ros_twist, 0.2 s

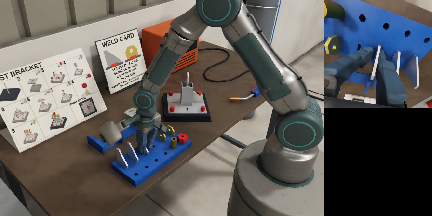R 405 317 862, 10 3 -99, -29 96 0, 14. Base. Camera -409 708 1640, 72 -42 -55, -49 -87 1

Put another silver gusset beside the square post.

twist: {linear: {x: 0.001, y: 0.002, z: -0.001}, angular: {x: -0.01, y: 0.01, z: 0.00}}
gripper: {position: 0.000}
cmd_vel: {linear: {x: 0.000, y: 0.000}, angular: {z: 0.00}}
